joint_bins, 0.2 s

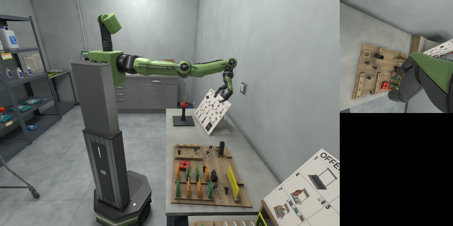R joints 60 75 23 -113 21, 171 -729 1221, -35 60 -72, -38 -79 -48, 20, tips 15 22 125, 15 71 126, 6 44 74, -10 40 66. Torso joints 859. Base. Camera -880 -850 1579, 84 36 -42, 40 -92 1

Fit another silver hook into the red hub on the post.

103 127 141 130 141 53 128 128 128 128 128 128 128 128 128 128 128 128 128 128 128 128
